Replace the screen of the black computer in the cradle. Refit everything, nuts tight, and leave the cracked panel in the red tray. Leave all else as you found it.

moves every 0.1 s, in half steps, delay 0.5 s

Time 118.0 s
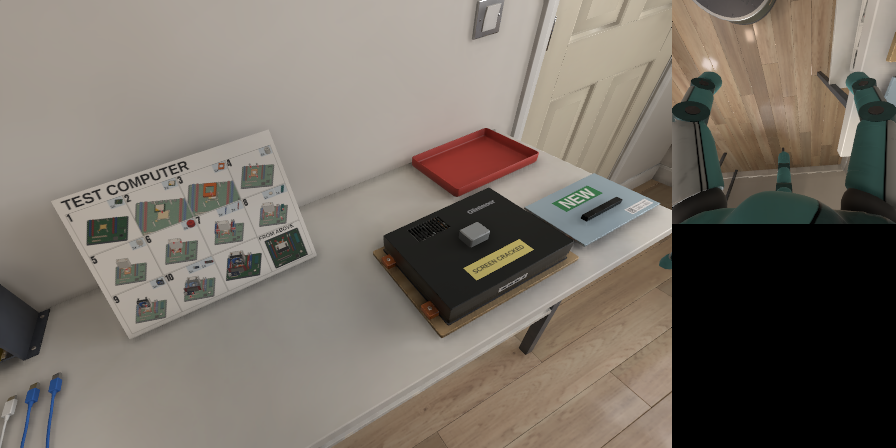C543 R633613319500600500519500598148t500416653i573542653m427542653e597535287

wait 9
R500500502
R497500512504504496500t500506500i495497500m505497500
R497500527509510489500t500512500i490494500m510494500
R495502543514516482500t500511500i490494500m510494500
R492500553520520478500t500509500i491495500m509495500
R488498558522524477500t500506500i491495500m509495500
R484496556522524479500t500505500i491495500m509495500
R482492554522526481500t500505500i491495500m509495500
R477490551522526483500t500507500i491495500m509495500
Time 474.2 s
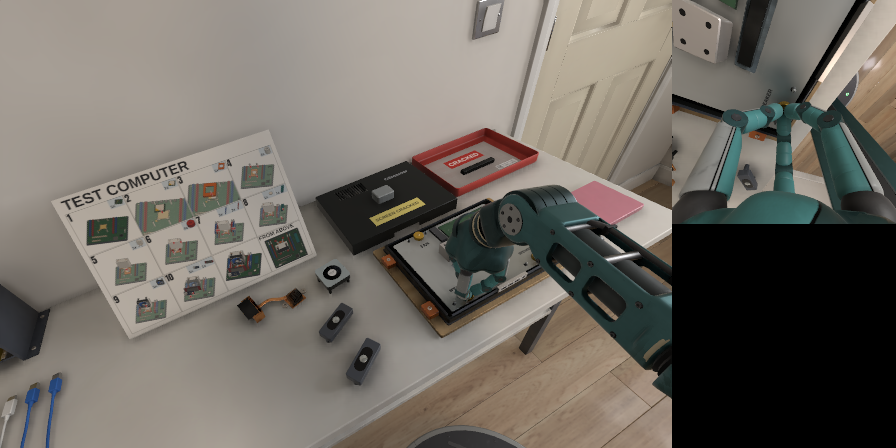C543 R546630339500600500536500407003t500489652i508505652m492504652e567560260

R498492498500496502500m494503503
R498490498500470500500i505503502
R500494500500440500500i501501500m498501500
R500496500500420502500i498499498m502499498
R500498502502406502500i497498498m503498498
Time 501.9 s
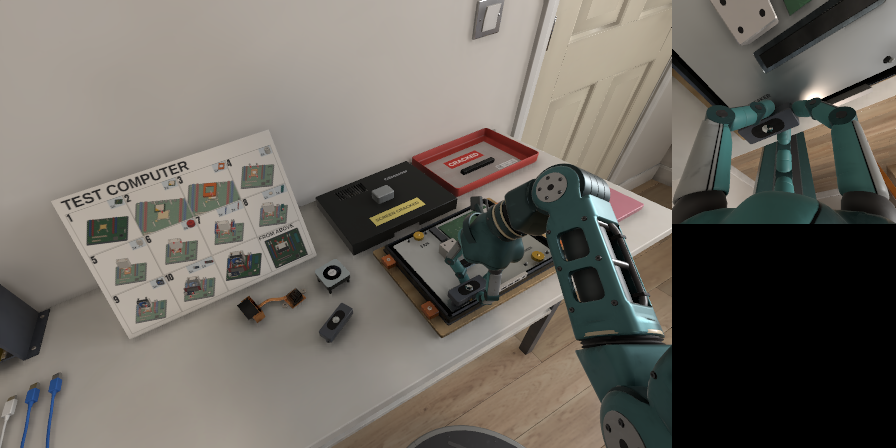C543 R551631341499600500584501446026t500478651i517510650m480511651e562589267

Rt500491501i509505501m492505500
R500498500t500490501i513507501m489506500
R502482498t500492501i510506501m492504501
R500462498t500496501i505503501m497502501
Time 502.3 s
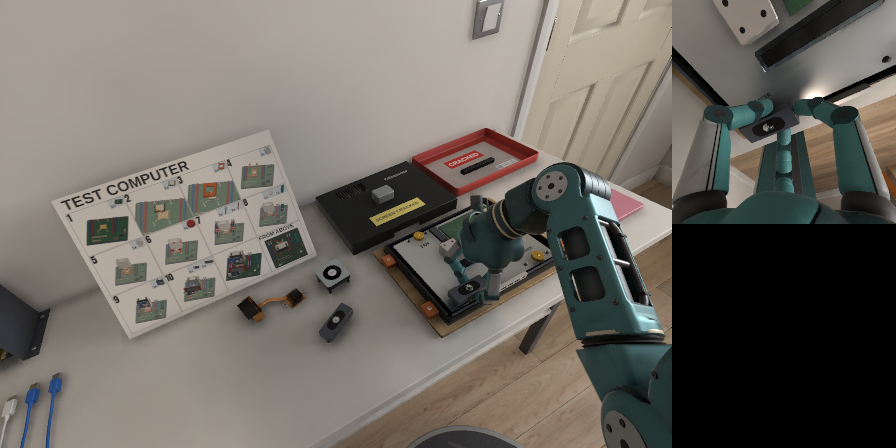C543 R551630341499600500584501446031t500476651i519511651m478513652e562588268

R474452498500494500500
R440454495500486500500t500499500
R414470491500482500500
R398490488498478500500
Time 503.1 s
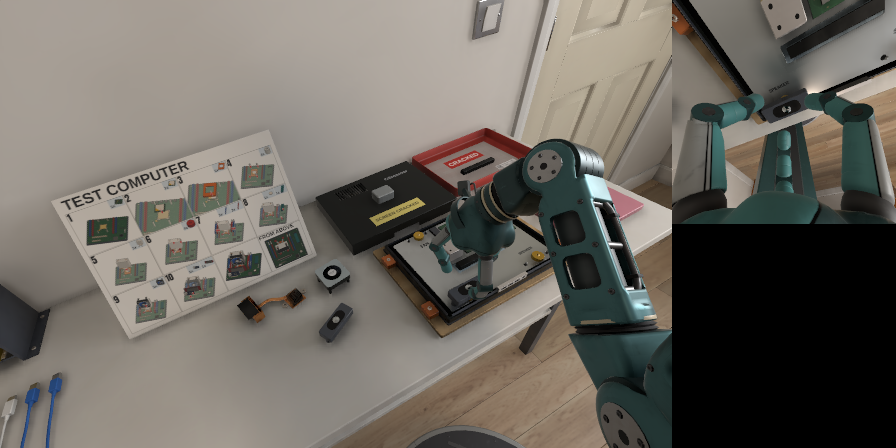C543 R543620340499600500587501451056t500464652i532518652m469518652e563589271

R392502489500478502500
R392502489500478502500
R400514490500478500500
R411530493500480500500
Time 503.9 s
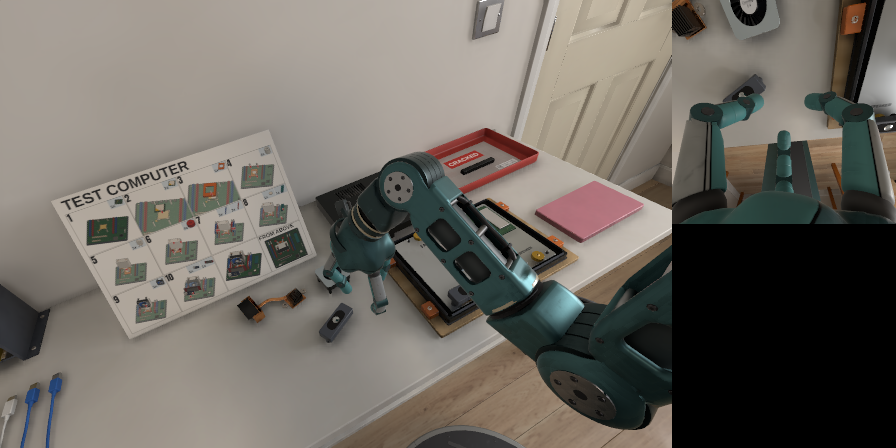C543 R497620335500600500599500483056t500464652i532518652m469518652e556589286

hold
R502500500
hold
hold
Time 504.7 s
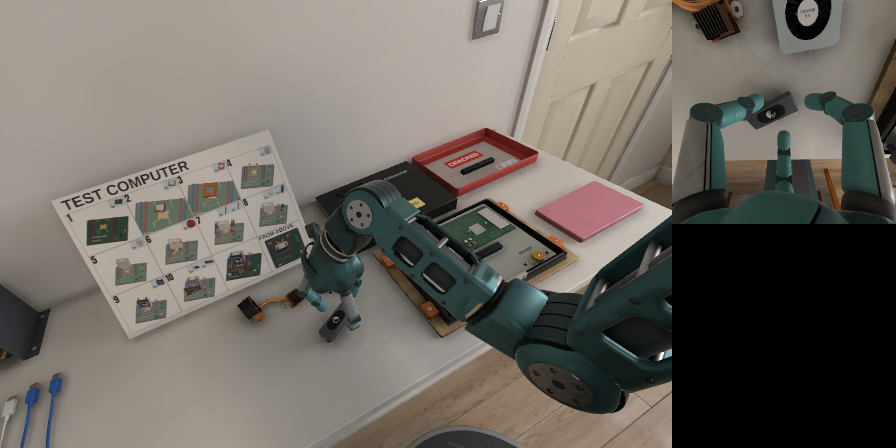C543 R487630334500600500600500491056t500464652i531518652m469518652e551588289

R500516500t500505500i495497500m504497500
Rt500507498i491495496m509495496
Rt500515493i480489489m520488489
Rt500524488i471483481m530483481
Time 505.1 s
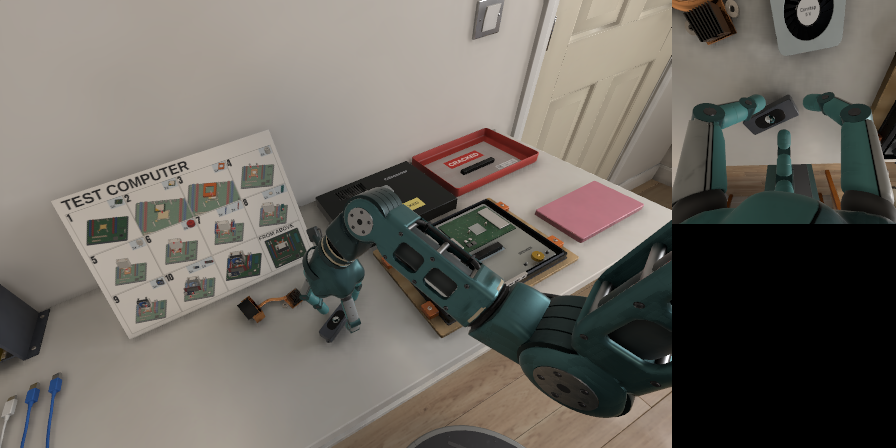C543 R487633334500600500600500490048t500468652i528516653m472516652e552588288

Rt500522489i474485484m528484483
Rt500516493i481489490m521488489
hold
hold
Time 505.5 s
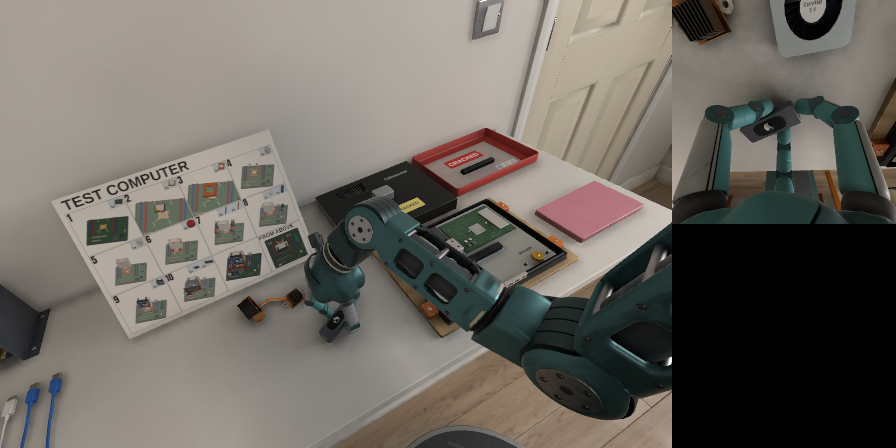C543 R487636334500600500600500490030t500477652i520511651m479512652e553588288

Rm521487488
hold
hold
hold
hold
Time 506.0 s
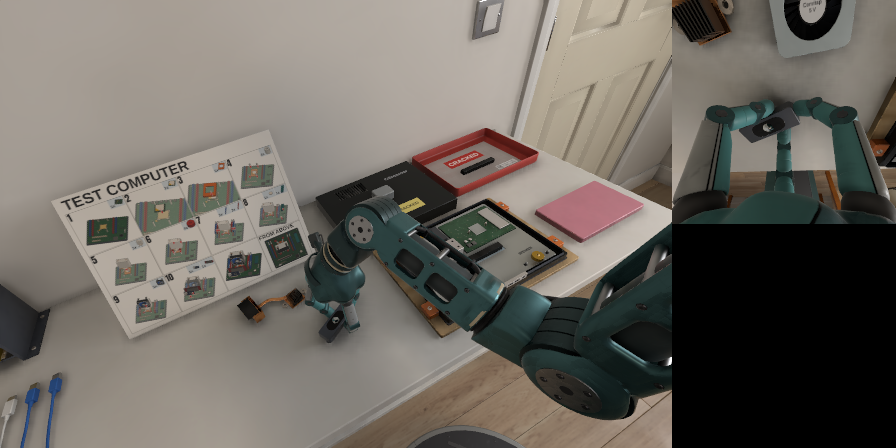C543 R487636334500600500600500490027t500478651i518510651m480511651e553588287

R500488500
R500476500
R500470500
R500474500
R500484500
Rt500517492i482489490m521487488
R500498500m521487488
Rm520486488
R500496500m520486488
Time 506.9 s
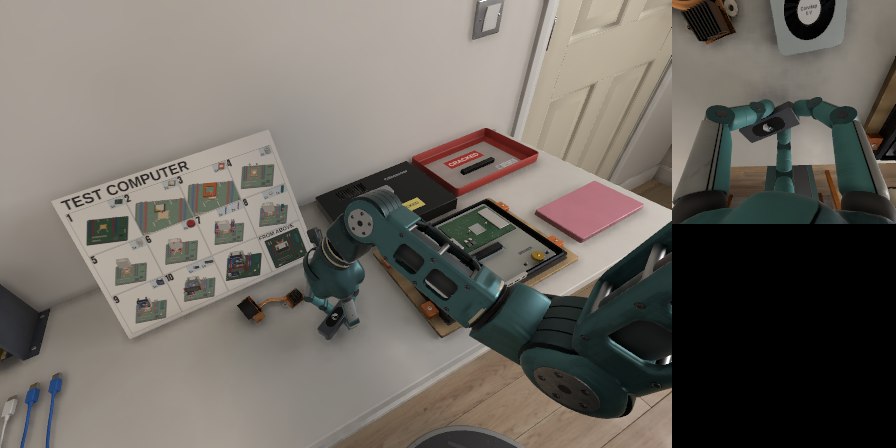C543 R487632334500600501600500490027t500478651i518510651m480511651e552588288

R500478500m520486488
R502456500500502500500m520486488
R519440506500504500500m520486488
R545438512500506500500m520486488
R574460518500510502500t500518491i480488489m522485487
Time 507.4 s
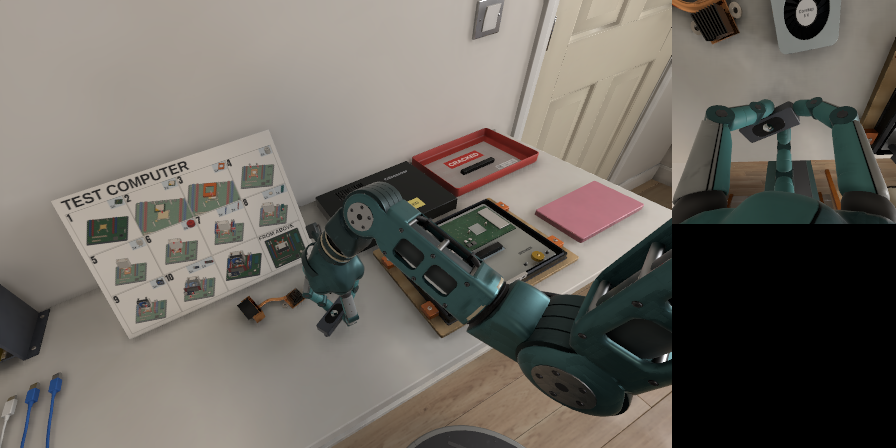C543 R487630334500600500600500490027t500478651i518510651m480511651e552588288

R593486523500512500500t500521489i477487486m525483484
R603500527500512500500t500523488i475485484m527482482
R605500527500514500500t500524487i473484482m529481480
R605502527500514500500i474484483m529481480
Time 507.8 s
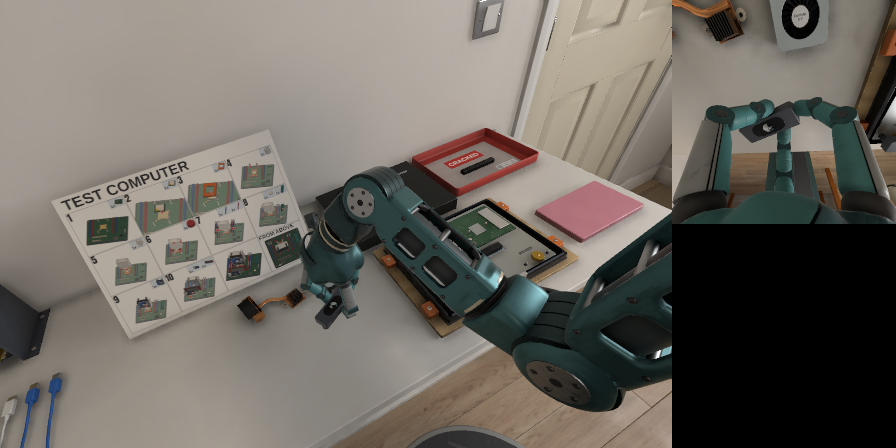C543 R489622335500600501599500489027t500478651i518510651m480511651e551588289

R603502527498514498500m528481480
R603502527498514498500m528481480
R603502527500512500500m528481480
R605502527500512500500m528481480
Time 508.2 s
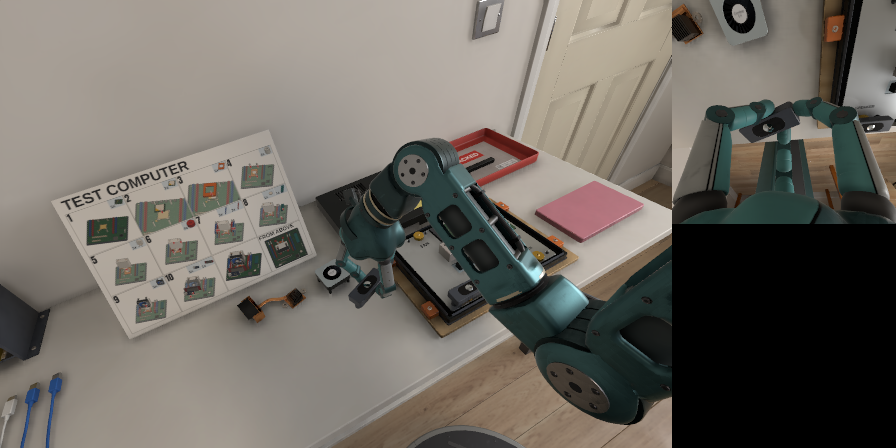C543 R504617338499600501598501482027t500478651i518510651m481511651e558589286

R605502527500514498500m528481480
R604500529500514498500m528481480
R604500529500514498500m528481480
R603502527500514500500m528481480
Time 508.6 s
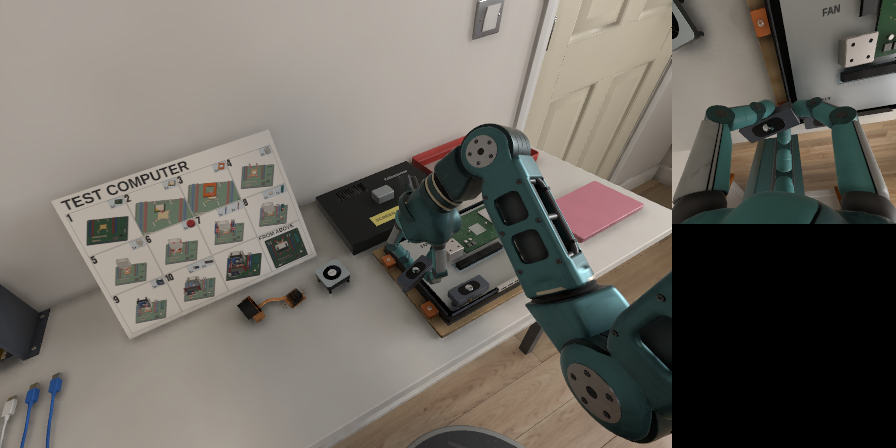C543 R529617345498600500596502471026t500478651i517510651m481511651e562589282

R603502527500514500500m528480480
R603500527500512498500m528480480
R602502529500512498500m528480480
R597512525500512500500m528480480
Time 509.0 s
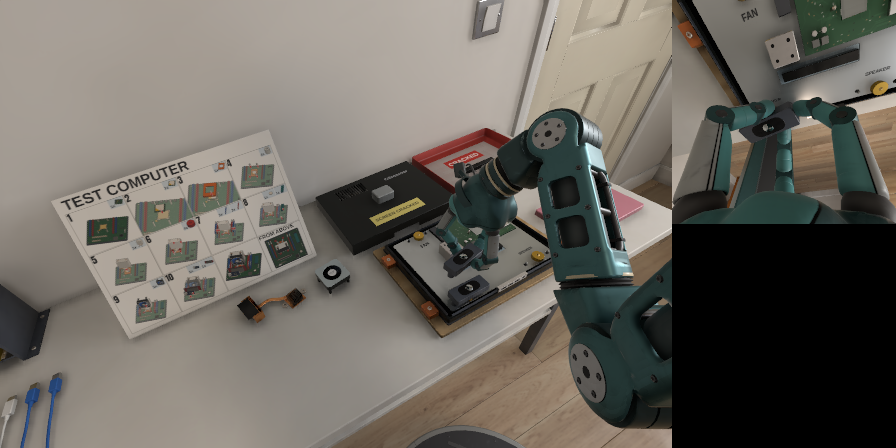C543 R551618350498600501592502462026t500478651i517510651m481511651e563589284

R587524523500512500500m528480480
R554534514500508498500m528480480
R521538505m528480480
R500528500i474485483m528480480
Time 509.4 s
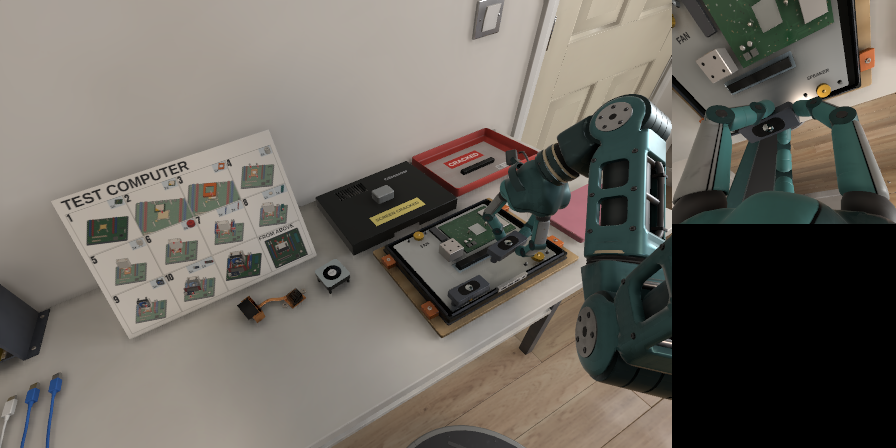C543 R570618355497600501589503454026t500478651i517510651m481511651e568588291

R498510500t499519491i481488489m522483486
Rt499517492i483490491m519484488
Rm519484488
R500500500m519484488
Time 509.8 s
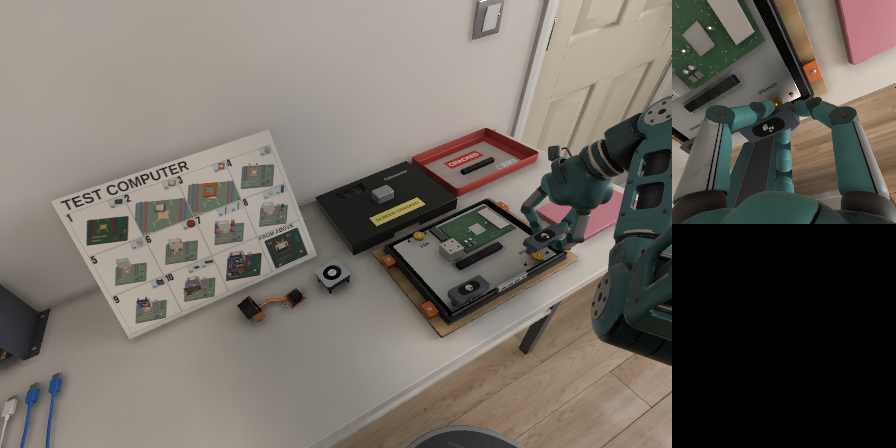C543 R590622361497600501584503446026t500478651i517510651m481511651e574586297

Rm519484488
Rm519484488
R498504500500504502500m519484488
R500506500500506502500m519484488
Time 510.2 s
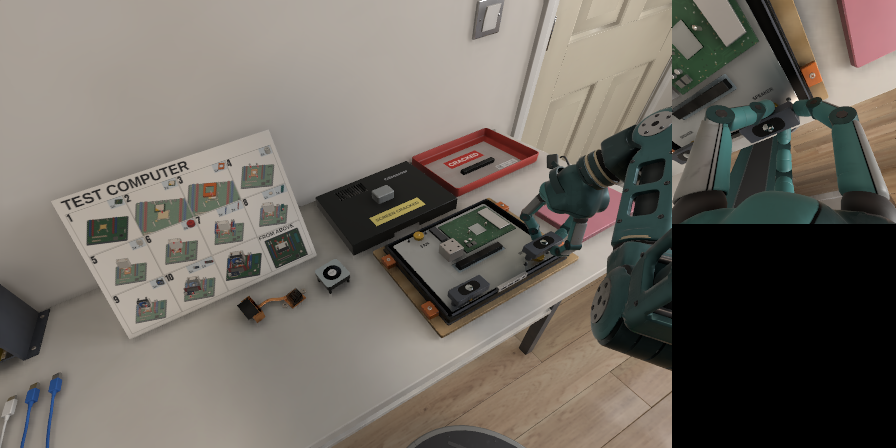C543 R590626361498600501584503446027t500478651i518510651m481511651e574587296

R500508498500506502500m519484488
R500508498m519484488
R500512500m519484488
R500514500m519484488
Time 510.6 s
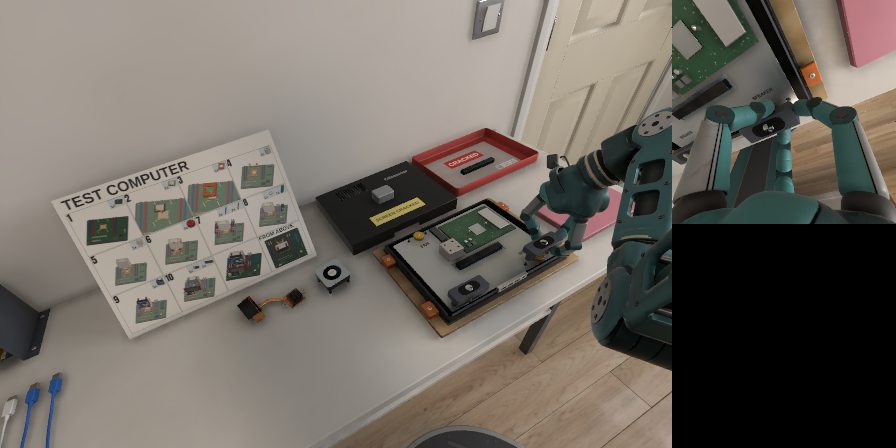C543 R590626361498600501584503446027t500478651i518510651m480511651e574587296

R500514500t499517492m519484488
R500512500t499517492i483490491m519484488
R498514500t499520490i480488488m522482485
R498516500t499522488i476486485m525481482
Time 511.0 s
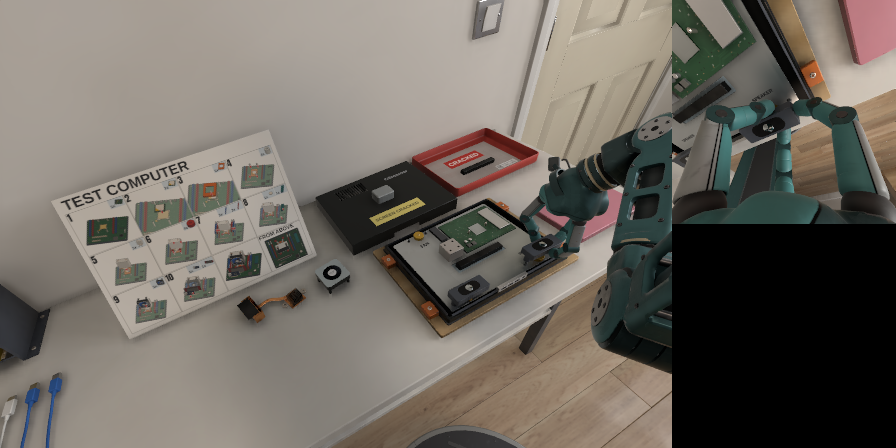C543 R590628360496600501582504443027t500478651i518510651m480511651e573587295

R498518500t499525486i474485483m528479480
R498520500500500500500t499524487m527479481
R498524500t499524487i475485484m527479481
R498526500t500523488i473484481
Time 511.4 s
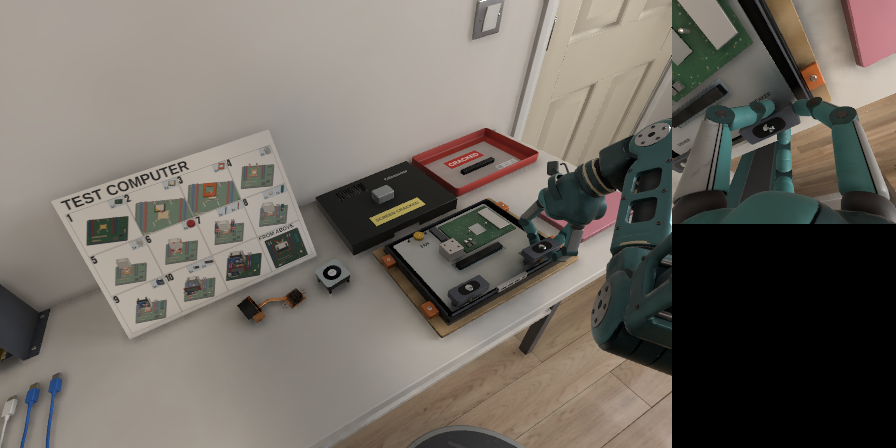C543 R590630360496600501582504443027t500478651i518511651m481511651e573587295

hold
R498524500
R498514500
R498506498
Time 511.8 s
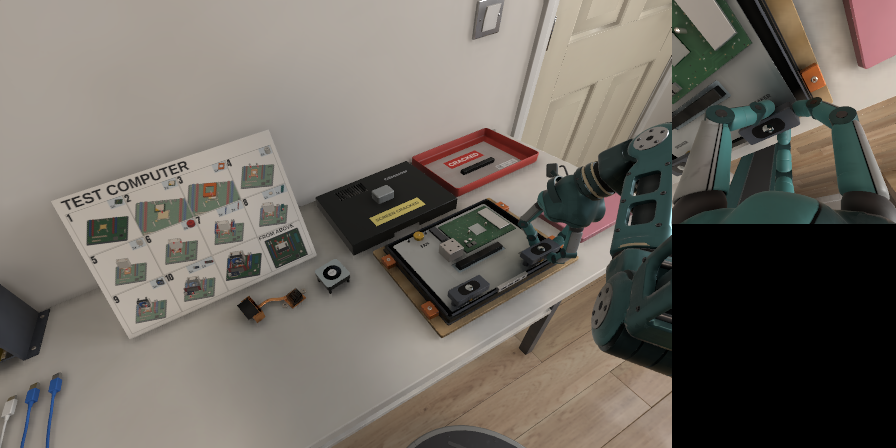C543 R590631361497600502582504444026t500479651i517510650m481511650e573587295

R498500500
R496496499
R498496500
R498496500
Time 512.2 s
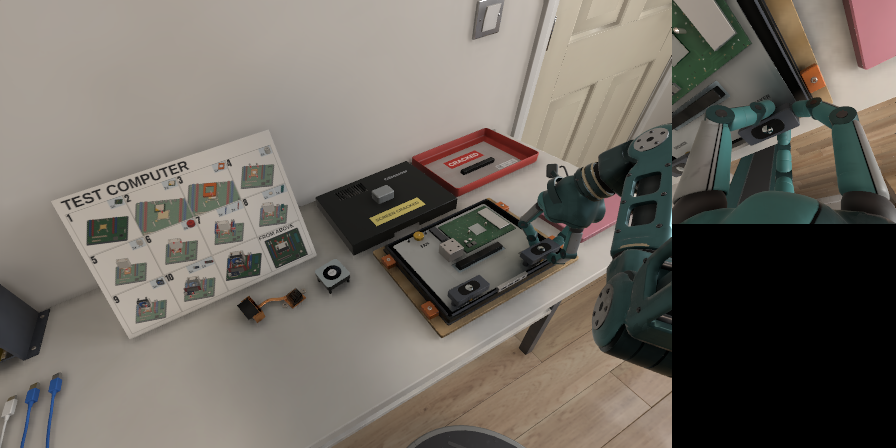C543 R590631361497600502582504444026t500479651i517510650m481511650e573587295

hold
hold
Rt500512495i485492492m516491492
R498494500t500499500i499500500m501500500
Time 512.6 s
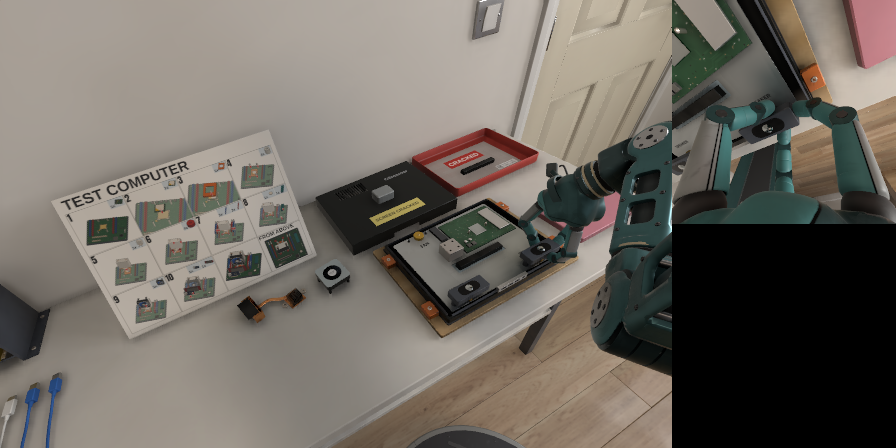C543 R590631361497600501582504443026t500478651i517510650m481511651e573587295

Ri501500500m499500500
R498496500t500499500i501500500m499500500
Rt500499499i501500499m499500499
Rt500498499i501501499m499501499
Rt500490500i509505500m492504500
Rt500485501i517510501m485509501
R500486500t500481501i519511501m483510501
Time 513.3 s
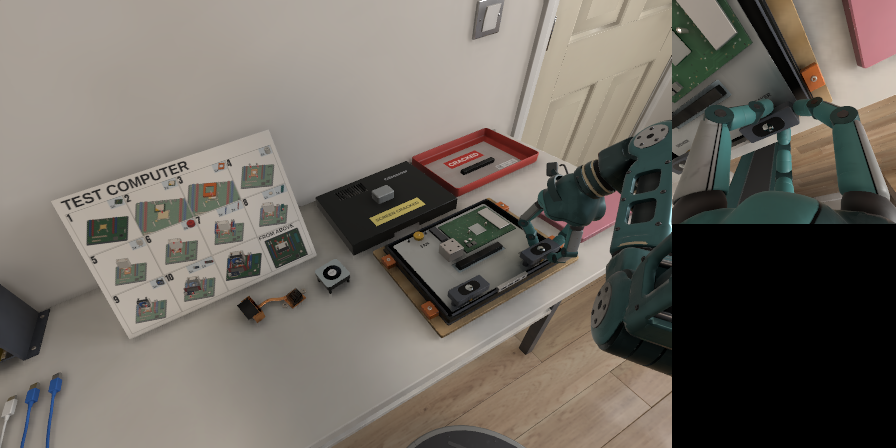C543 R590630361497600501582504443030t500476652i519511651m479512652e573587295

R500466500t500481501i518510501m483510501
R482452500t500485501i513507501m488507501
R451450499500498500500m493504500
R423464497498496500500
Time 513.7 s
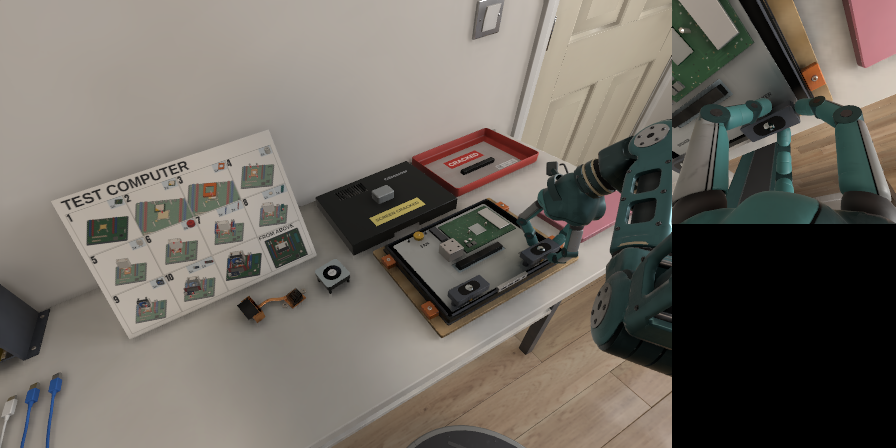C543 R590630360496600502582504443037t500472651i522513651m476514651e573587294

R404484497498496500500
R394498499500496500500
R392502499500496500500
R392502499500496500500
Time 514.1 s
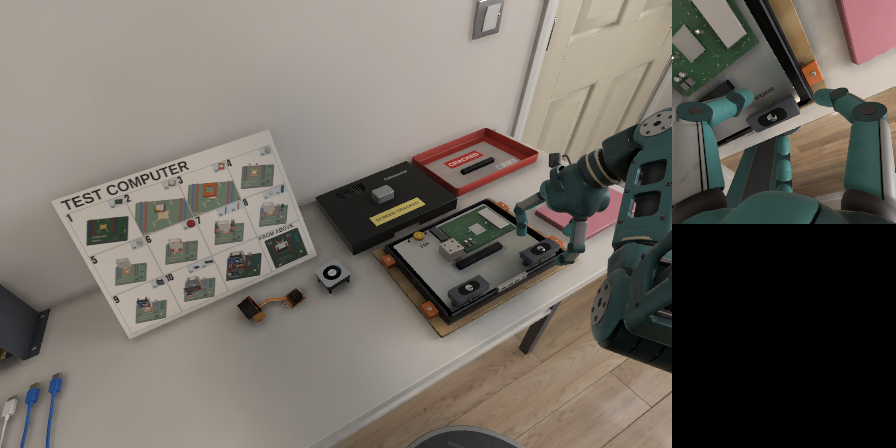C543 R589624361496600502582504443084t500449652i543525652m456525653e573587295

R394500497500494500500
R394500499500494500500
R394500499500496500500
R392502499500496500500
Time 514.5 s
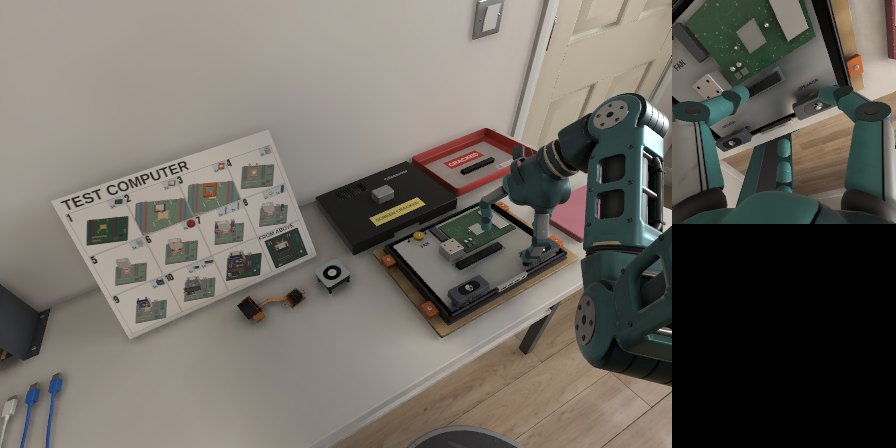C543 R570619360497600501584503446091t500446653i546527653m454527652e568588292

R392502499500496500500
R394500499500496500500
R394500497500496502500
R394500497500494502500
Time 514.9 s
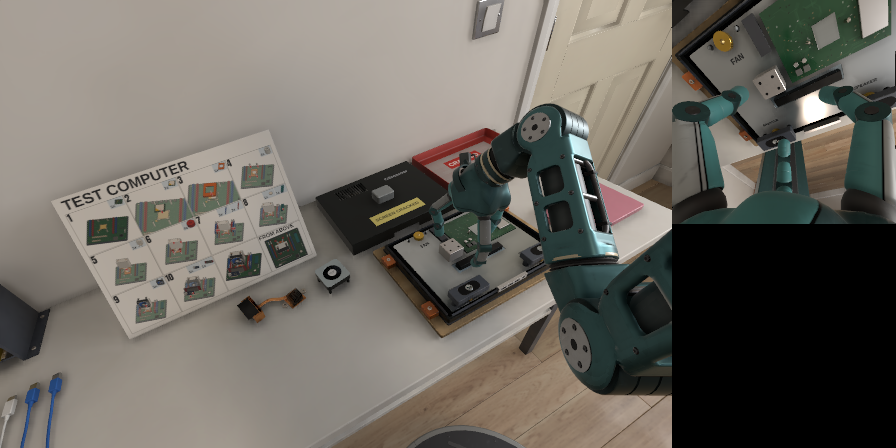C543 R547619360498600501586502449091t500446653i546527653m454527652e563588290

R394502499
R394500499500496500500
R392500499500496500500
R400510499502496500500
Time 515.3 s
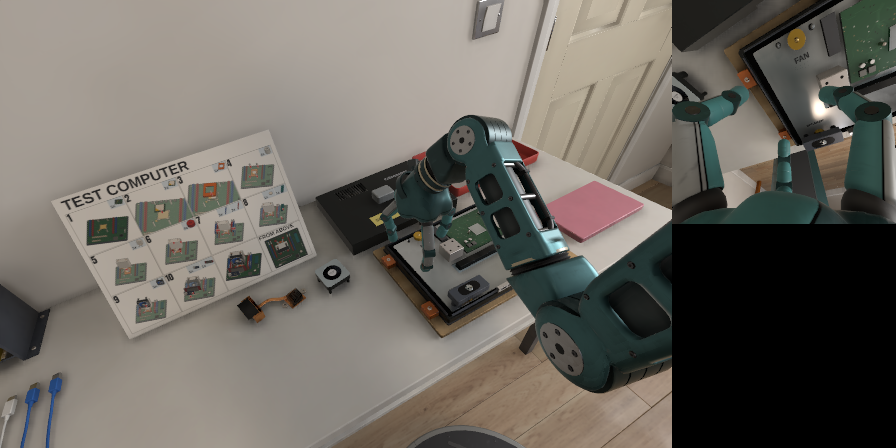C543 R527620360499600500587501451091t500446653i547527653m453527652e558588293

R413528497502496500500
R441542497
R473546500500498502500
R498536502
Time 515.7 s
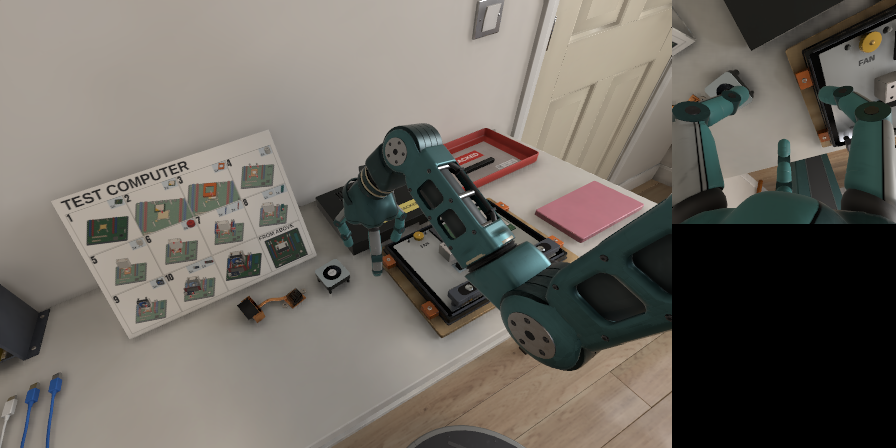C543 R502620359500600500589500454091t500446653i547527653m453527652e550586299

R504516501
hold
hold
hold
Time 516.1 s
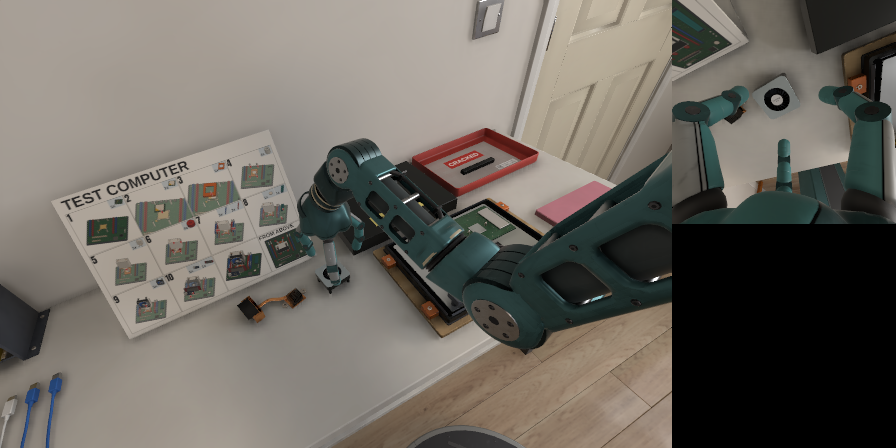C543 R483625359501600500590499456091t500446653i547527653m453527652e541583303

R500514500t500503500i497498500m503498500
R500528500t500509500i492496500m508496500
R502532500t500512500i490494500m510494500
R500528500t500512500i490494500m510494500
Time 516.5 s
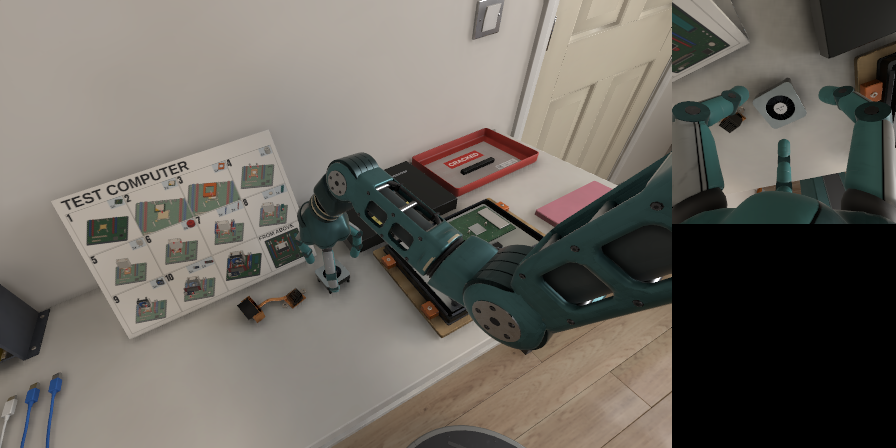C543 R483630359500600500590500457091t500446653i547527653m453527652e542583302

R500516500t500512500i490494500m510494500
Rt500504499i496497499m504498499
Rt500513496i485492495m516491495
Rt500522492i475486489m529483488
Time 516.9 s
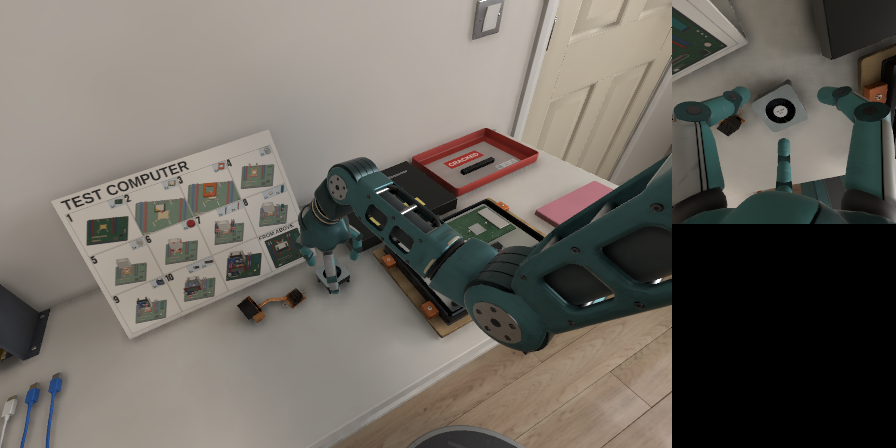C543 R483632359500600500590500457085t500449653i544525653m456525652e542583302

Rt500527490i472484486m534480484
Rt500527490i477487489
R500500500
hold
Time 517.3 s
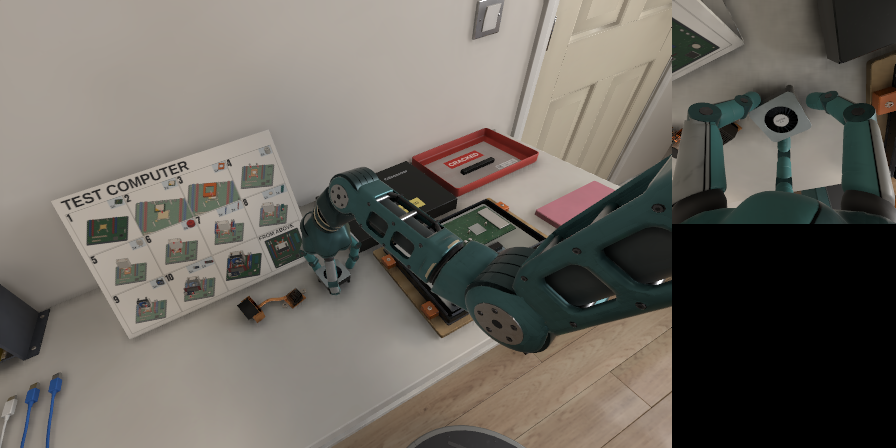C543 R483636359500600500590500457063t500460653i533519653m464521653e542583302

Rm534480484
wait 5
Ri478488489m533479484
Ri478488489m533479484
Ri478488490m533479484
Ri478488490m533479484
Ri478488490m533479484
Ri478488489m533479484
R500498500i478489489m533478484
R500488500i478489490m533478484
R500476500i478489490m533478484
R500470500i478489490m533478484
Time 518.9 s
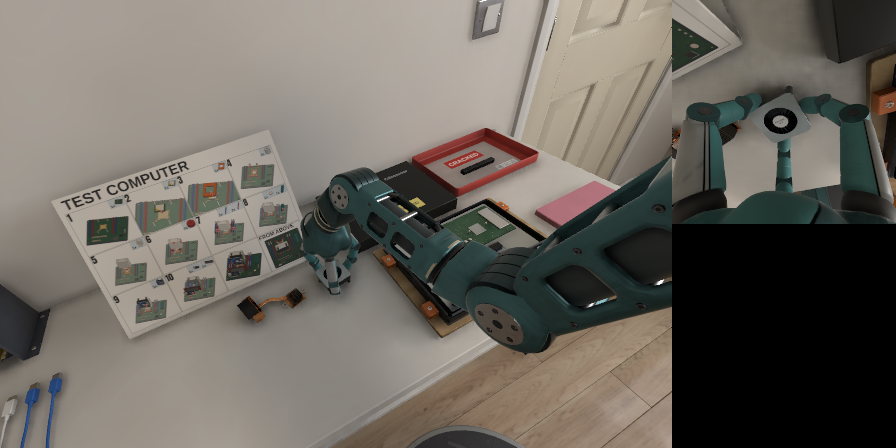C543 R483636359500600500590500457055t500462652i525515650m465520652e542583302

R500474500i478489490m532478484
R500484500i478489490m532478484
Ri478489490m532478484
Ri478489490m532478484
Ri478489490m532477484
R500496500i478489490m532477484
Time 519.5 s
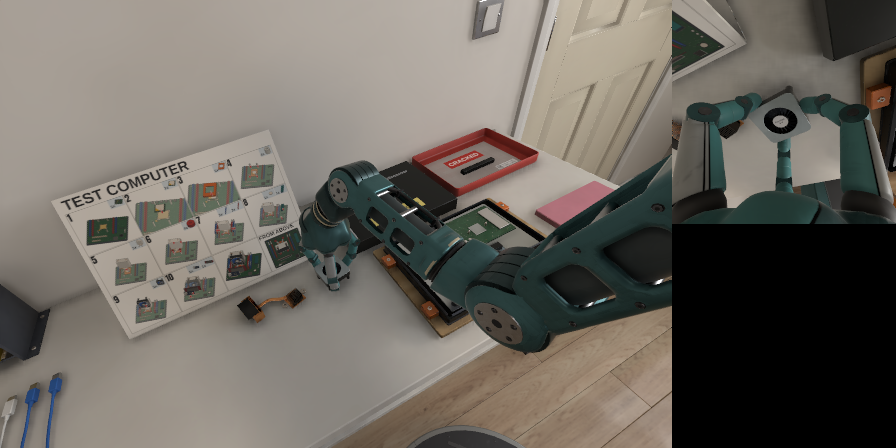C543 R483632359500600500590500457055t500462652i525515650m465520652e542583302

R500478500i478489490m532477484
R506460501500502500500i478489490m532477483
R530456511500504500500i479489490m532477483
R561462522500506500500i479489490m532477483
R584478529500506500500i479490490m532477483
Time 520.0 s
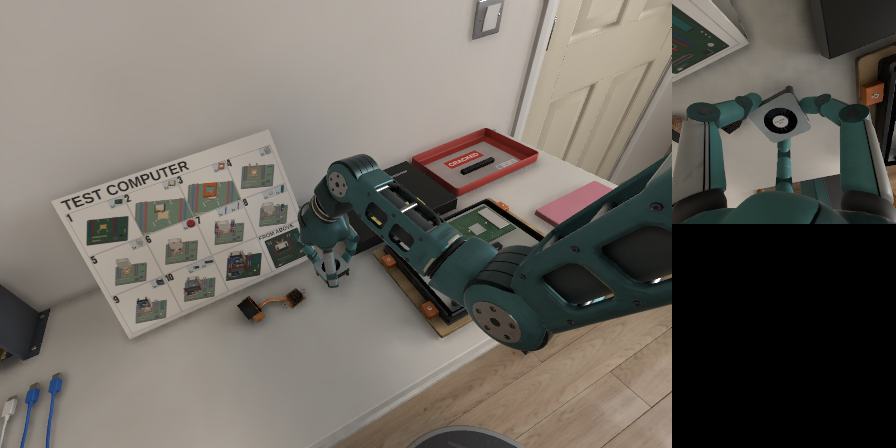C543 R483630359500600500590500457055t500462652i525515650m465520652e542583302

R596492531500506500500i479490490m532477483
R599502534498508500500i479490490m532477483
R599504534498508500500i479490490m532476483
R597502534500508500500i479490490m532476483
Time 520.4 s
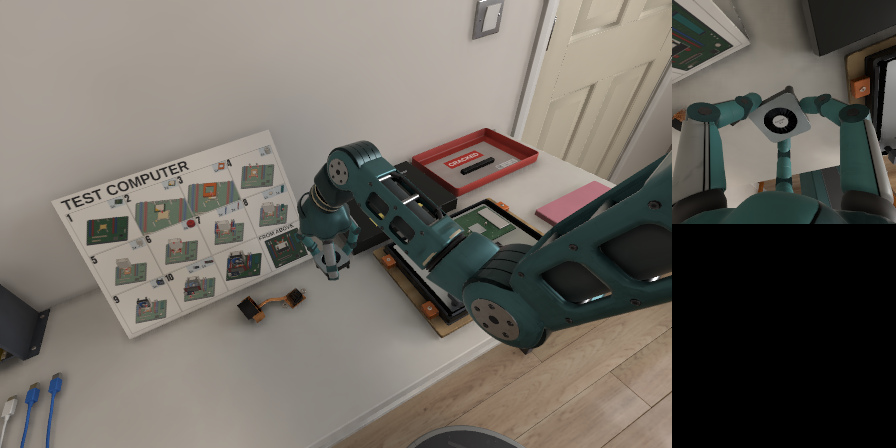C543 R484625359500600500590500456055t500461652i525515650m465520652e542583303

R597502532500508500500i479490491m532476483
R596502531500508500500i479490491m532476483
R588506530500508500500i479490491m532476483
R561518522i479490491m533476483
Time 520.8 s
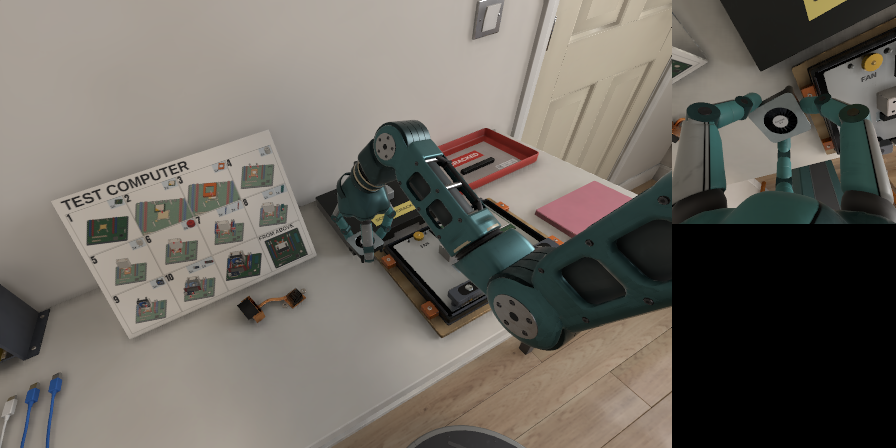C543 R504621366499600500587501451055t500461652i525515650m465520652e550584303

R532528511i480490491m533476483
R511522505i480490491m533476483
Ri480490491m533476483
Ri480490491m533476482
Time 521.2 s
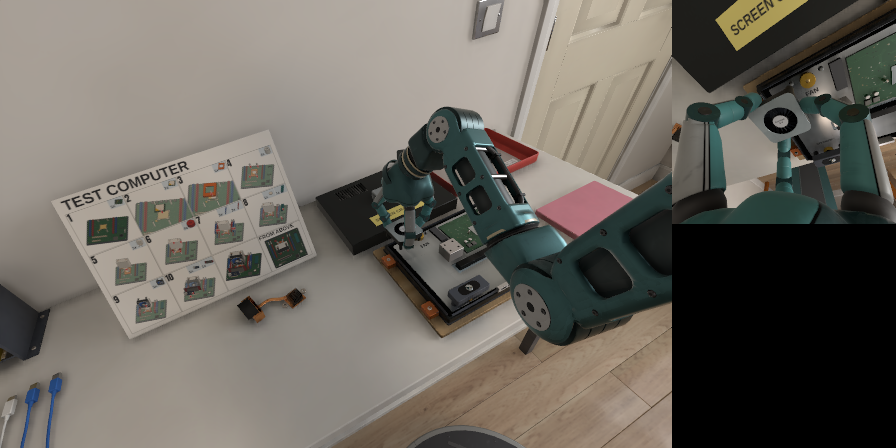C543 R525622373498600500584501446055t500461652i525515650m465520652e556585303

Ri480491491m533475482
Ri480491491m533475482
Rt499527490i480491491m532475483
Rt499527490i480491491m532475483
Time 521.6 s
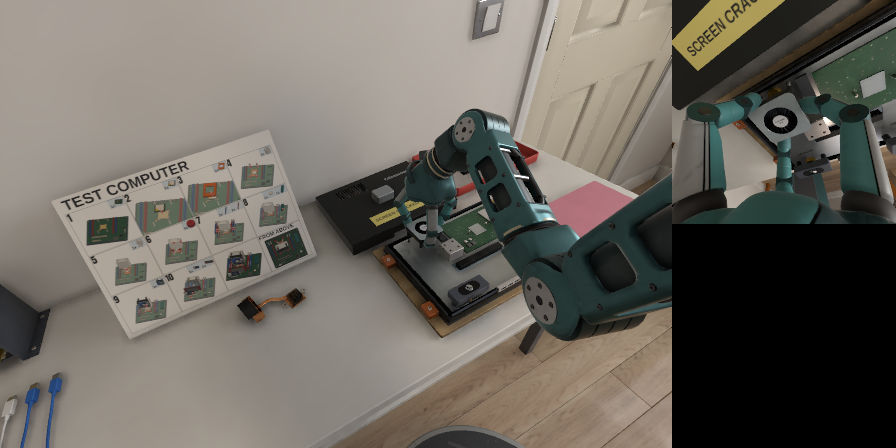C543 R534626376498600499583501444055t500461652i526515650m465520652e559585303

R500502500t499527490i480491492m532475483
R500506500t499527490i480491492m532475483
R500508500t499527490i481491492m532475483
R500508500t499527490i480491492m532475483
R500510500t499527490i481491492m532475483
R500514500t499527490i481491492m532475483
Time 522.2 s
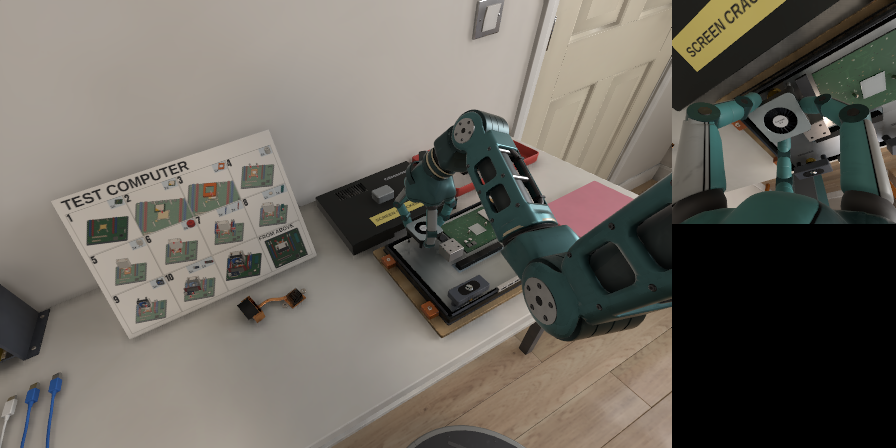C543 R534626376499600500583501444055t500461652i526515650m465520652e559585303

R500514500t499527490i481491492m532475483
R500512500t499527490i481491492m532475483
R500512500t499527490i481491492m532475483
R500514500t499527490i481492492m532475483
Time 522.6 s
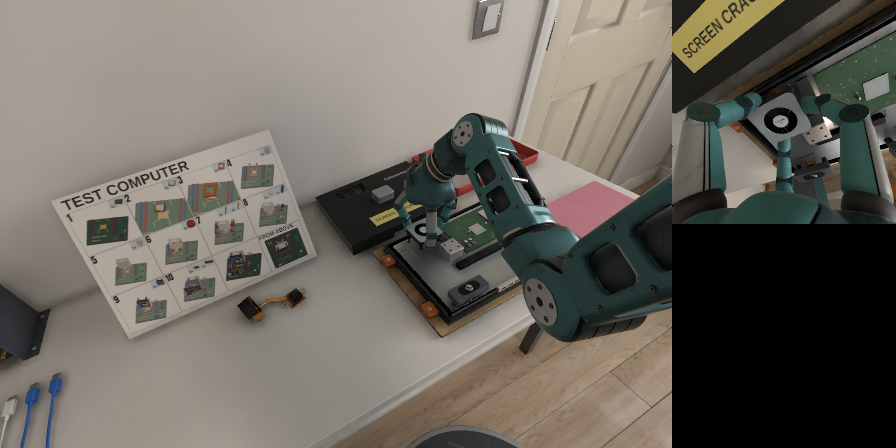C543 R534628376499600500583501444056t500462652i526515650m465520652e559585303

R500518500t499527490i481492492m530476484
R500522500t499526490i481492492m530476484
R500526500t499526490i482492492m530476484
R500528498i477487489m533481486
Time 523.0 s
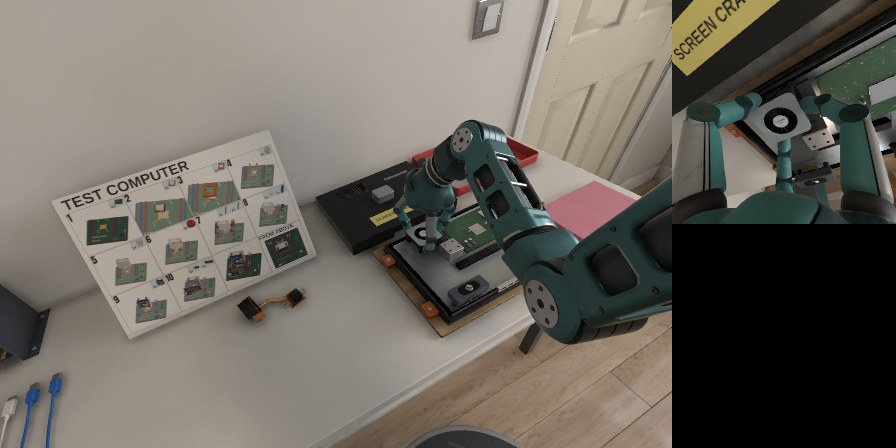C543 R533630376498600500583501444056t500462652i526515650m465520652e559585303

hold
R500524498
R500516498
R500506498
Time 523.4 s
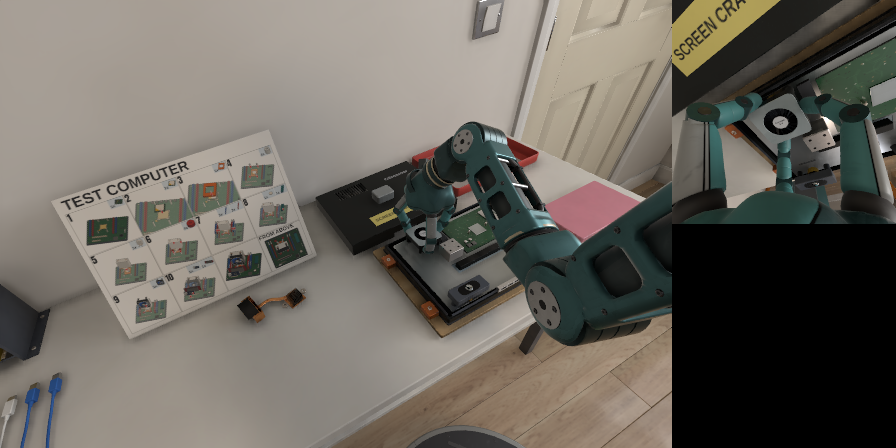C543 R533631376498600500583502444055t500462652i525515650m465520651e559585303

R500502498
R500498500
R500496498
hold
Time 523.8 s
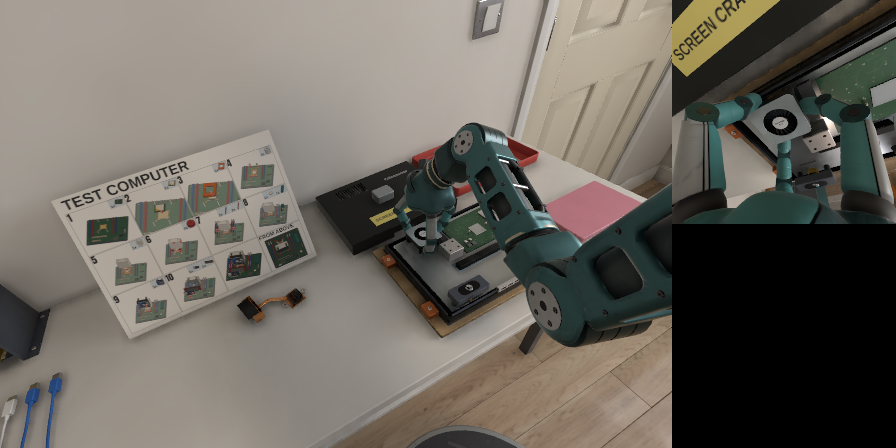C543 R533631376498600501583502445055t500462651i525514649m465520651e559585303

hold
hold
R500510500
R500520500
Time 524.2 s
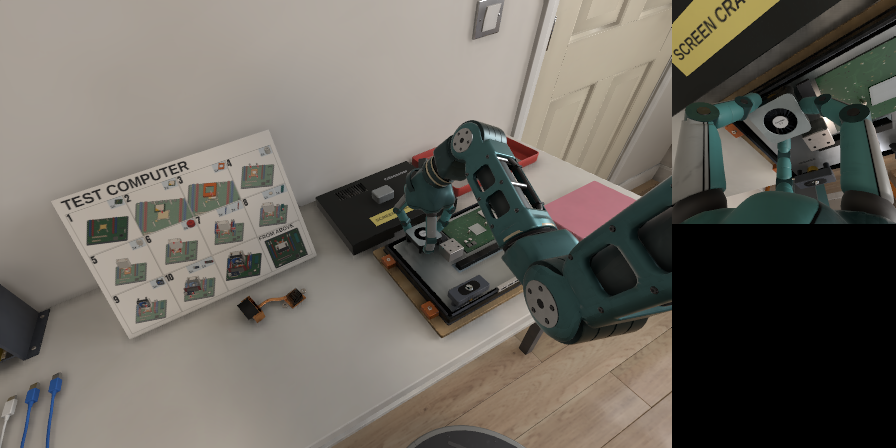C543 R534630376498600499583501444055t500462651i525515649m465520651e559586303

R500524500498500500500
R500530500
R500536500
R500538498
hold
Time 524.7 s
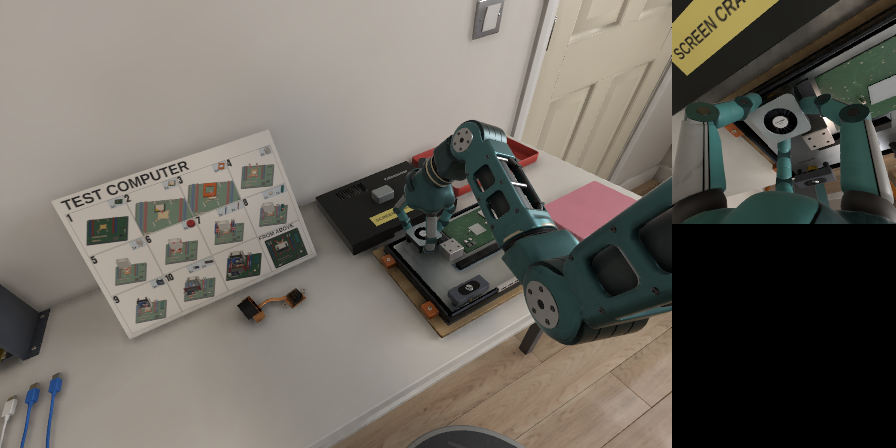C543 R534631376498600500583501444055t500462651i525515649m465520651e559585302

hold
R498522500
R498508500
R498500500
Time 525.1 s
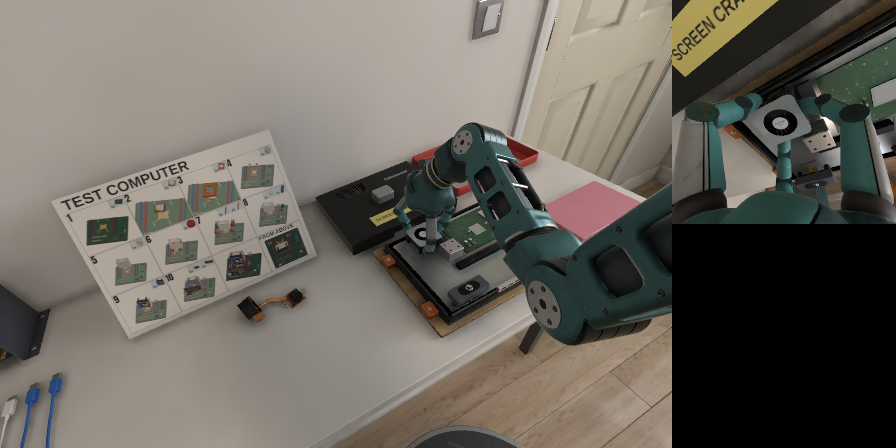C543 R534631376498600500583502444055t500462651i525514649m465520651e559585303

R498494498
R498494498
hold
hold
